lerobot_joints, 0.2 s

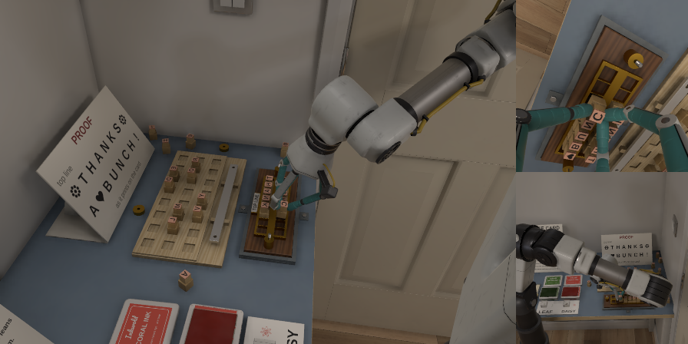R joints 11 76 -61 138 20 -68 54, 370 -324 70, 33 -7 -94, 90 34 29, 9, tips 0 -19 199, 5 4 199, -6 4 199. Torso joints 488. Base. Camera 117 277 691, 35 -68 -64, -87 -49 5
{"j1.pos": 10.5, "j2.pos": 75.9, "j3.pos": -60.8, "j4.pos": 137.6, "j5.pos": 20.3, "j6.pos": -68.4, "j7.pos": 53.7, "grip.pos": 5, "thumb_x.pos": 0.0, "thumb_y.pos": -18.9, "thumb_z.pos": 198.8, "index_x.pos": 5.2, "index_y.pos": 3.9, "index_z.pos": 199.2, "middle_x.pos": -5.6, "middle_y.pos": 4.4, "middle_z.pos": 199.3, "t1.pos": 488.1, "forward.pos": 0.0, "left.pos": 0.0, "turn_left.pos": 0.0}

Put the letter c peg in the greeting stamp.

{"j1.pos": 10.1, "j2.pos": 75.8, "j3.pos": -60.9, "j4.pos": 136.5, "j5.pos": 19.5, "j6.pos": -67.2, "j7.pos": 53.7, "grip.pos": 0, "thumb_x.pos": 0.0, "thumb_y.pos": -5.9, "thumb_z.pos": 195.0, "index_x.pos": -0.5, "index_y.pos": -3.7, "index_z.pos": 195.8, "middle_x.pos": 1.7, "middle_y.pos": -7.0, "middle_z.pos": 194.6, "t1.pos": 488.1, "forward.pos": 0.2, "left.pos": -0.2, "turn_left.pos": 0.0}
